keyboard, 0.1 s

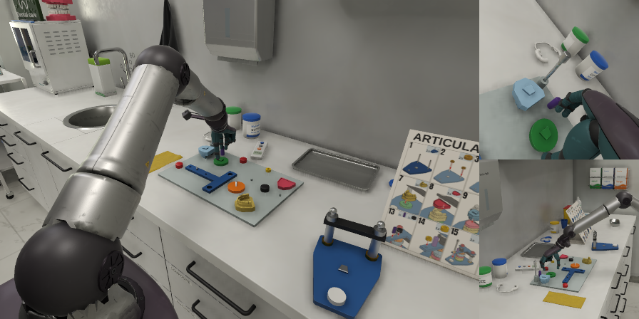R -74 489 969, 0 100 1, 22 -1 98, 66, tips 15 6 125, 24 87 125, 6 87 126, -10 40 66, -22 39 60. Base. Camera 549, 0 48 88, 100 1 0

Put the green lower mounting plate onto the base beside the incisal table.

> f6
